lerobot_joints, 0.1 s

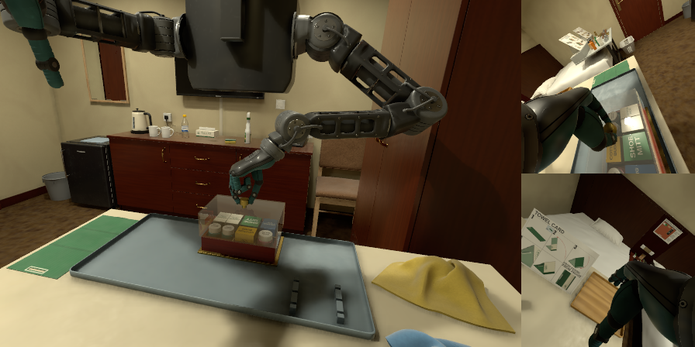R joints 90 33 -83 94 -122 79 -118, 629 -92 1212, 0 0 -100, 100 0 0, 96, tips 15 -12 123, 21 106 124, 4 106 125, -13 107 122. L joints 12 58 -60 136 39 -49 -4, 265 85 941, 1 -2 -100, -32 95 -2, 8, tips 15 -31 124, 16 -63 125, 6 -45 63, -11 -43 56. Torso joints 489. Camera 862 239 1204, -94 -18 -30, -20 98 4
{"right_j1.pos": 89.9, "right_j2.pos": 32.7, "right_j3.pos": -83.2, "right_j4.pos": 93.9, "right_j5.pos": -122.1, "right_j6.pos": 78.8, "right_j7.pos": -117.6, "right_grip.pos": 100, "right_thumb_x.pos": 14.9, "right_thumb_y.pos": -12.0, "right_thumb_z.pos": 123.1, "right_index_x.pos": 21.1, "right_index_y.pos": 105.6, "right_index_z.pos": 124.2, "right_middle_x.pos": 3.9, "right_middle_y.pos": 106.3, "right_middle_z.pos": 125.3, "right_ring_x.pos": -12.6, "right_ring_y.pos": 106.7, "right_ring_z.pos": 121.6, "left_j1.pos": 12.2, "left_j2.pos": 58.3, "left_j3.pos": -59.6, "left_j4.pos": 136.2, "left_j5.pos": 39.2, "left_j6.pos": -48.9, "left_j7.pos": -3.9, "left_grip.pos": 8, "left_thumb_x.pos": 15.2, "left_thumb_y.pos": -30.6, "left_thumb_z.pos": 123.7, "left_index_x.pos": 15.6, "left_index_y.pos": -62.8, "left_index_z.pos": 125.1, "left_middle_x.pos": 6.5, "left_middle_y.pos": -44.6, "left_middle_z.pos": 62.9, "left_ring_x.pos": -10.5, "left_ring_y.pos": -43.3, "left_ring_z.pos": 55.8, "t1.pos": 489.2}

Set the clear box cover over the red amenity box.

{"right_j1.pos": 89.9, "right_j2.pos": 32.7, "right_j3.pos": -83.2, "right_j4.pos": 93.9, "right_j5.pos": -122.1, "right_j6.pos": 78.8, "right_j7.pos": -117.6, "right_grip.pos": 100, "right_thumb_x.pos": 14.9, "right_thumb_y.pos": -12.0, "right_thumb_z.pos": 123.1, "right_index_x.pos": 21.1, "right_index_y.pos": 105.6, "right_index_z.pos": 124.3, "right_middle_x.pos": 3.9, "right_middle_y.pos": 106.3, "right_middle_z.pos": 125.3, "right_ring_x.pos": -12.6, "right_ring_y.pos": 106.7, "right_ring_z.pos": 121.6, "left_j1.pos": 11.9, "left_j2.pos": 58.1, "left_j3.pos": -59.8, "left_j4.pos": 135.4, "left_j5.pos": 38.9, "left_j6.pos": -48.3, "left_j7.pos": -4.2, "left_grip.pos": 0, "left_thumb_x.pos": 17.2, "left_thumb_y.pos": -53.4, "left_thumb_z.pos": 115.1, "left_index_x.pos": 19.2, "left_index_y.pos": -38.6, "left_index_z.pos": 115.2, "left_middle_x.pos": 6.4, "left_middle_y.pos": -44.2, "left_middle_z.pos": 63.2, "left_ring_x.pos": -10.5, "left_ring_y.pos": -43.4, "left_ring_z.pos": 55.8, "t1.pos": 489.2}
